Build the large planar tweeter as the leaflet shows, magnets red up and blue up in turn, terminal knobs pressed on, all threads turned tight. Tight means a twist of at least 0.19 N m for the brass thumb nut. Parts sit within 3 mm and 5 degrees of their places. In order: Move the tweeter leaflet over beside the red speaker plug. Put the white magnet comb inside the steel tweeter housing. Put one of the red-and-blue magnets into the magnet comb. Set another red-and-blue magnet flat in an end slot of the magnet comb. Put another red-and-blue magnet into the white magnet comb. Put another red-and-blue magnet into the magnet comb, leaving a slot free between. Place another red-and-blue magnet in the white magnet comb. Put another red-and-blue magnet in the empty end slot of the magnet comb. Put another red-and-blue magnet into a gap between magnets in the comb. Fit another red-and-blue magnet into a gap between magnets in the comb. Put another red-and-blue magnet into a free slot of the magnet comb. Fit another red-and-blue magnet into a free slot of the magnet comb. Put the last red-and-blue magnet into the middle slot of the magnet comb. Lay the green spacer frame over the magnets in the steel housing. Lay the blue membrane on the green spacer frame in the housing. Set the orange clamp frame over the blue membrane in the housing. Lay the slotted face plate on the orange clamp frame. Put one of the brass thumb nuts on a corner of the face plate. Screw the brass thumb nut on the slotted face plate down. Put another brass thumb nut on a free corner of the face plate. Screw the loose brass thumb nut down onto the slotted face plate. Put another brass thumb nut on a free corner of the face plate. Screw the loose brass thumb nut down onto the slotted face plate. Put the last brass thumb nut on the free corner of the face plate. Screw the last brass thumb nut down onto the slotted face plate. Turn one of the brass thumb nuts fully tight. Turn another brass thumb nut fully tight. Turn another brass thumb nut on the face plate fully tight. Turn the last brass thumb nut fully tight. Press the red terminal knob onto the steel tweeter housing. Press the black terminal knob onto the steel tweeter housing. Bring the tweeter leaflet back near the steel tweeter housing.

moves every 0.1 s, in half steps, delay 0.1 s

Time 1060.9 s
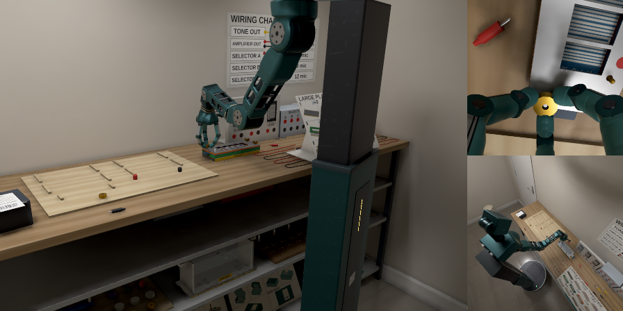C517 R475610654499600499527500404018t500483652i515509652m484509652e515565583

R499506498500588500500t499508496i489497495m512492493
R497506499499600498500t499508496i489497495m512492493
R497504499499602498500t499510495i487496494m515490491
R497504499499600498500t499513494i483494492m517489490
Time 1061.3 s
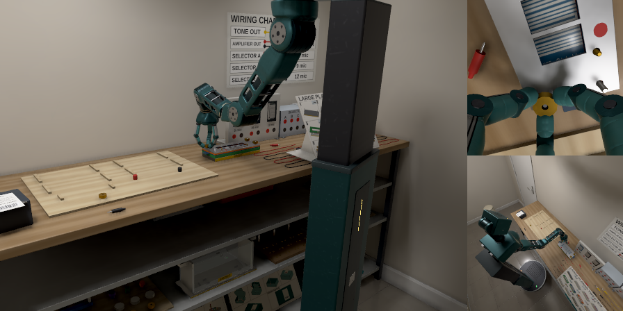C517 R475610654499600499464499407019t500483652i515509652m485509652e508559586

R498504501499600498500t500507497i490496496m510494495
R498504501499602498500t500501500i499500500m501499500
R498502501501564497500t500499500i501500500m499501500
R498500501499488498500t500498500i501501500m498501500
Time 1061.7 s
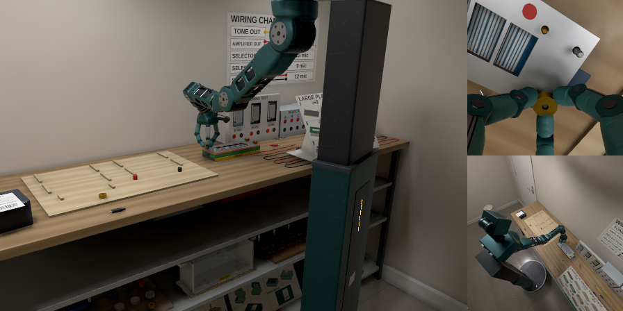C517 R475610654499600500411499454020t500482652i516510652m484509652e500546595

R498498501498428501500t500498500i501501500m498501500
R500496500500404500500t500498500i502501500m497501500
R501496497502396499500t500497499i503502499
R502498499501396502500m498501500
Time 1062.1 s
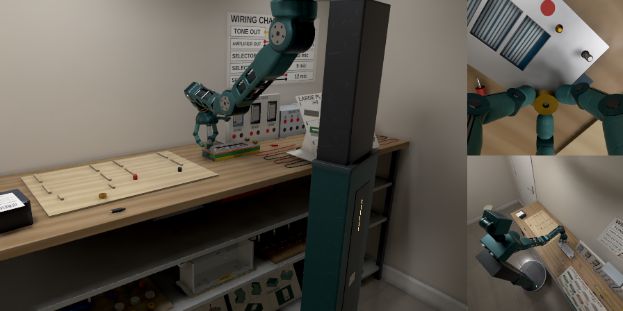C517 R475610654500600499446499416026t500479652i519511653m482511652e507558587

R503500501501396502500t500504500i496498500m503498500
R503502501500396500500t500503501i497498501
R501502502500422500500t500503501
R500502500501500502500t500502499i497498498m503498499
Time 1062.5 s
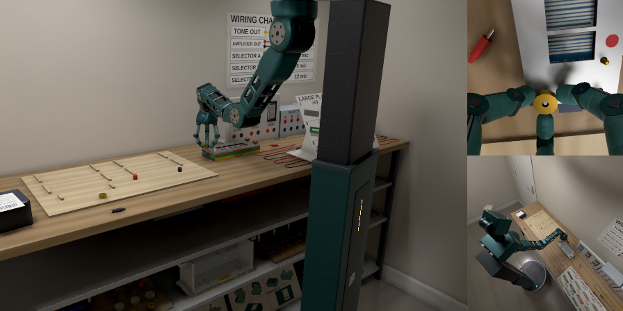C517 R475610654500600499519499402023t500480652i518510653m483510652e515564583

R502504499500572500500t500514493i482490489m517490490
R500504500500600500500t500523487i471483480m529483480
R500504500500604500500t500526484i469482477m531482476
R500502500499606498500t500526484i468482476
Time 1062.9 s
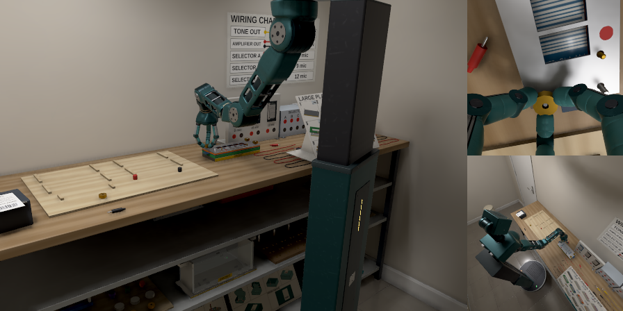C517 R475610654499600500471499404017t500483651i515509651m486508651e509560586

R500502500499606498500t500517491i478487486m521488486
R499502498499604498500t500504499i494497498m505497498
R499500498499578498500t500499500i501500500m499500500
R500498500500502500500t500498500i501501500m499501500
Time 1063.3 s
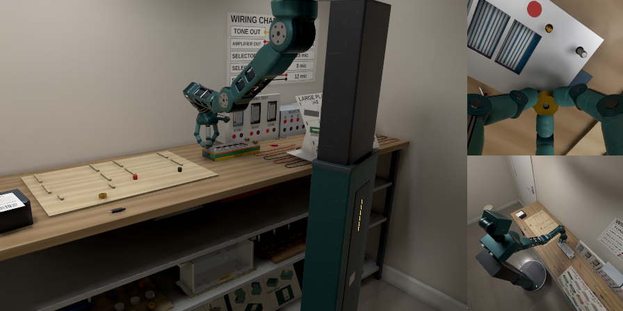C517 R475610654499600500412499452019t500482652i516509651m485509651e500546595

R499496498500432500500i501501500m499501500
R501496497500402500500t500498500i501501500m498501500
R502496499501396502500
R501498502503396501500
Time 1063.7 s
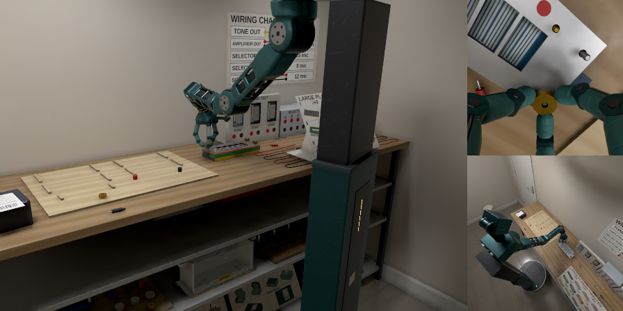C517 R475610654500600499444499417024t500479652i518510652m483510651e507558587

R501500502503396501500t500498501i499499501m501500501
R501502502500396500500i497498501m502499501
R501502502501414502500
R500502500501490502500t500505498i495497497m505497498
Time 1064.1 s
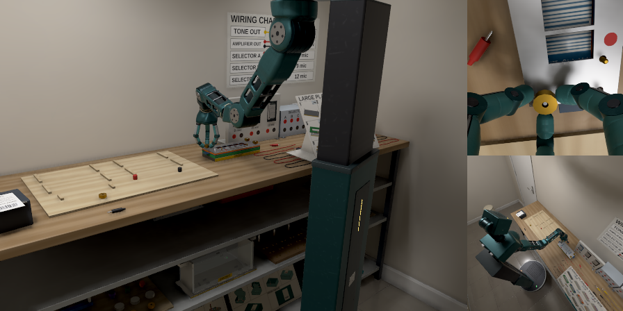C517 R475610654500600499518499402025t500477653i518510653m483510652e515564583

R502502499500566500500t500516493i482489489m517490490
R500504500500600500500t500526486i470483477m530483478
R498502501500606500500t500529482i465480470m535480469
R498502501499606498500
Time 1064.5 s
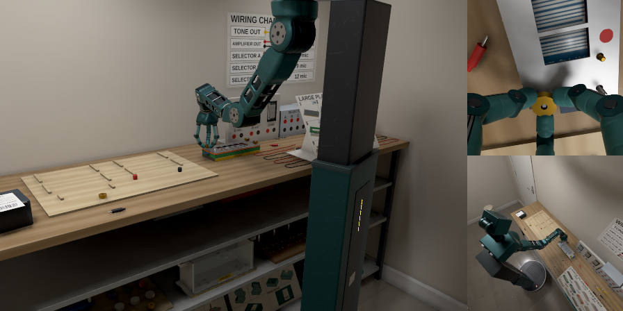C517 R475611654499600499473499404017t500483650i514508651m485509651e509560585

R497500502499606498500t500520489i474485482m526485481
R497500502499606498500t500506497i492495496m509495496
R497500502501586497500t500499500i501500500m500500501
R498498501501512497500t500498500i501501500m499501500
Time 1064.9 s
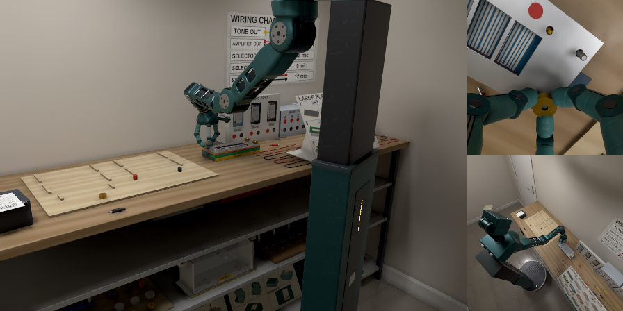C517 R475611654499600500413499450019t500482650i515509651m485509651e500546595

R498496501500438500500t500498500i501501500m498501500
R500496500500404500500
R502498499500398500500i500500499
R503500498500396500500
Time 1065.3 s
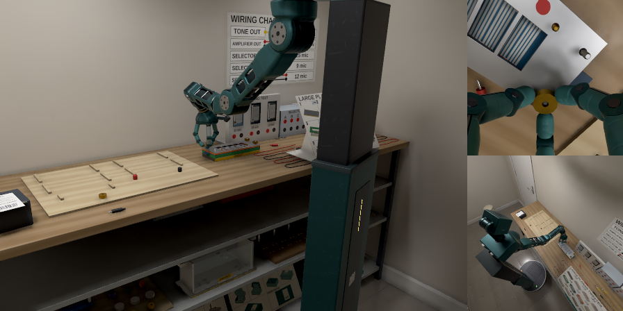C517 R475610654499600499443499418023t500480651i518510652m483510651e507558587

R503500501503396501500t500499502i502501501m500500501
R501500502503396501500t500502500i495497499m505497498
R501500502500410500500t500515493i480488489m521488488
R503502501500484500500t500527484i466481475m533481474
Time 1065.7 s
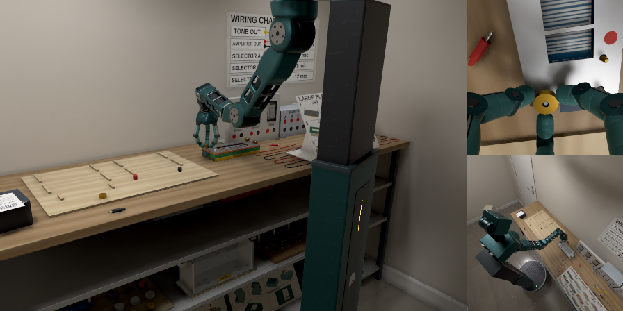C517 R475610654500600500516500401021t500481651i517510651m484509651e515564583

R503502501500562500500t500527483i464479470m535480470
R503504501500598500500
R502504499500604500500m534481471
R502504499499604498500m533481472
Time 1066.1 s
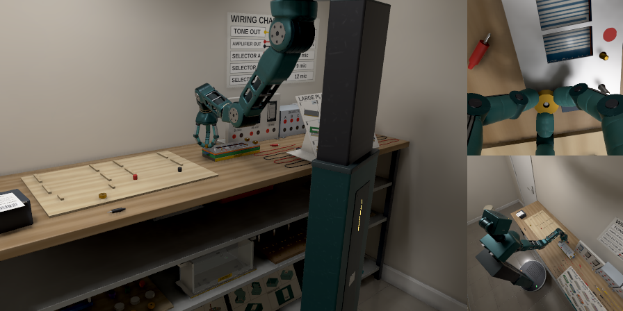C517 R475610654499600500474500403016t500484649i516509651m487508650e509560585

R502504499499606498500t500519489i471484480m527485481
R502504499499606498500t500507497i489494495m510494495
R501502497499590498500t500499500i500500501m500500501
R501500497499520498500t500499500i501500500m499500500
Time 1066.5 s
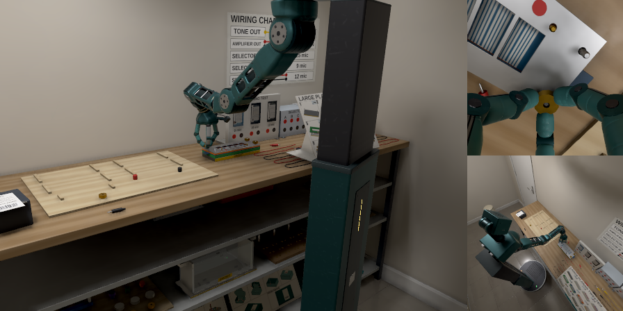C517 R475610655499600500419499442017t500484650i516509651m486508650e502550592

R501500497499444498500t500499499i501501499m499500499
R501498497500404500500i500500499
R501498497500394500500
R500498500501396502500
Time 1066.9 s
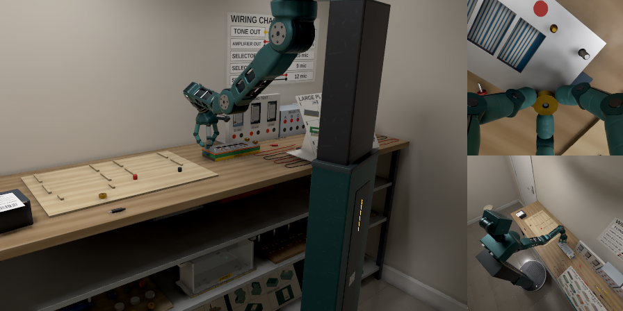C517 R475610654500600499441499419023t500480650i518510651m484509651e507557587

R500500500501396502500t500494503i501501502m497502502
R500500500501396502500i499499502
R501500502501406502500i498499501
R501500502501474502500t500504499i495497498m505497498
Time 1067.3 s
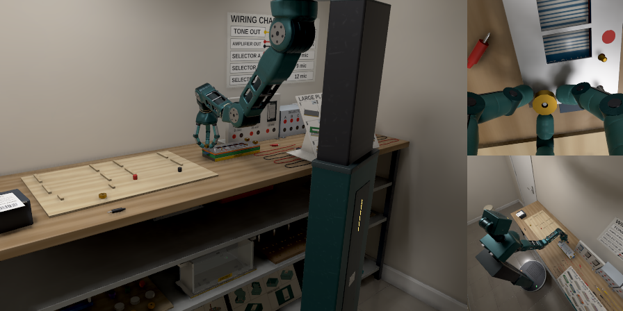C517 R475610654500600499515499401028t500475652i518510653m481511652e515564583

R500500500500554500500t500518492i480488487m521488488
R497500499500596500500t500529484i468481475m533481475
R497498502500606500500t500528483i465480470m536479470
R497496502500606500500t500525484
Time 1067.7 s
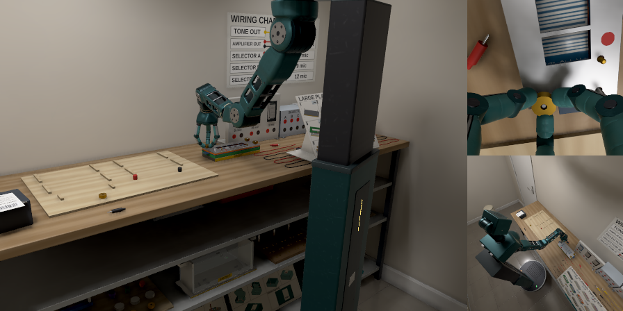C517 R476611654500600499477499403017t500483649i514508650m485509651e509560585

R497496502502606499500t500520489i472484479m530483478
R497496502502606499500t500508496i488493493m513493493
R497496502501596497500t500499500i501500500m500500501
R498496504501526497500t500499500m499500500
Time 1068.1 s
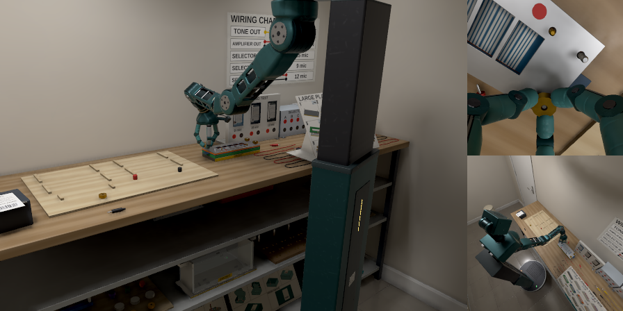C517 R475610654499600500420499440017t500483650i514508650m485509651e503551592

R498498504500446500500t500499500i501500500m499501500
R498498501500406500500
R502498499500398500500i498499499
R502500499501396502500t500501499
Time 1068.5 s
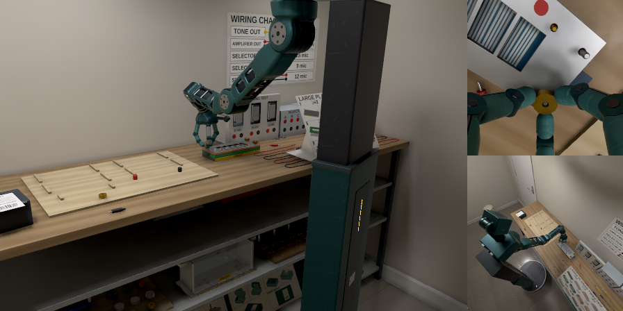C517 R475610654500600499441499419023t500480650i517510651m483510651e506557587

R503502501501396502500t500495502i502501501m499500501
R501502502500396500500m502499501
R500500500502400499500m500500501
R501500502503436501500t500510496i486492493m512493493
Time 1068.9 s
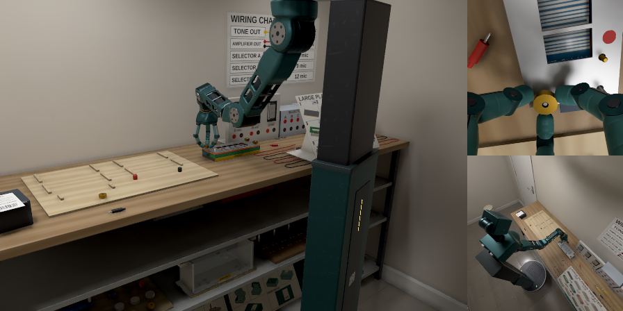C517 R475610654500600499515499401027t500476652i518511652m483510652e515564583

R503500501501476502500t500523488i471483481m526485481
Rt500530482i462478469m536479469
Rt500525485m534480471
Rt500520489i471483478m528484479
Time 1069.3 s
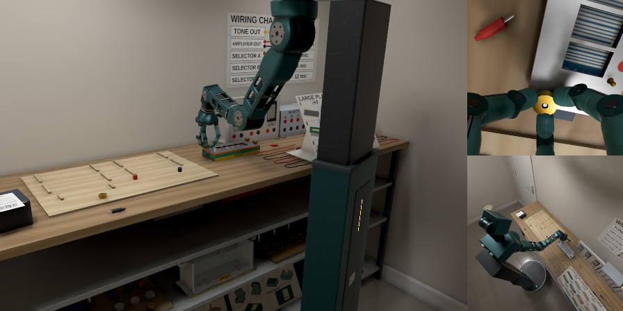C517 R475610654500600500535500406017t500483649i515509651m486508650e516565583

Rt500508497i488493494m512493494
Rt500499500i501500500m499500500
Rt500499500i501501500
Rt500498499i501501499m499501499
Rt500498499i501501499m499501499
